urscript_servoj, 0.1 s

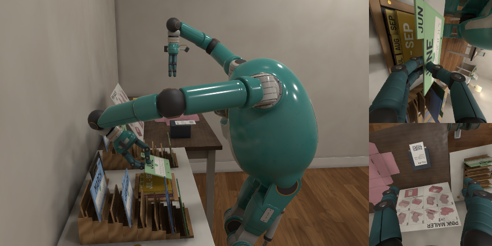R joints 107 95 -58 109 116 -110 -45, 386 -343 367, 1 0 -100, 0 100 0, 126, tips 0 -75 146, 12 74 147, -12 74 147. L joints 94 50 -89 60 -54 109 -143, 446 236 111, -71 -10 -70, -69 -9 71, 0, tips 0 -1 142, 12 -14 150, -12 -14 150. Torso joints 451. Base. Camera 285 1313 576, 2 -96 -28, -100 -3 1
servoj([1.8594, 1.6594, -1.0111, 1.9030, 2.0173, -1.9175, -0.7847]) # right
rq_move(0) # right
set_thumb([0.000, -0.075, 0.146]) # right
set_index([0.012, 0.074, 0.147]) # right
set_middle([-0.012, 0.074, 0.147]) # right
servoj([1.6392, 0.8683, -1.5600, 1.0501, -0.9382, 1.9017, -2.4948]) # left
rq_move(255) # left
set_thumb([0.000, -0.001, 0.142]) # left
set_index([0.012, -0.014, 0.150]) # left
set_middle([-0.012, -0.014, 0.150]) # left
set_torso([0.451])
set_base([0.000, 0.000, 0.0000])

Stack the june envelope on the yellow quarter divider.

servoj([1.6288, 0.8558, -1.5610, 1.0313, -0.9455, 1.8975, -2.5065]) # left
set_thumb([0.000, -0.010, 0.138]) # left
set_index([0.012, -0.001, 0.144]) # left
set_middle([-0.012, 0.000, 0.144]) # left
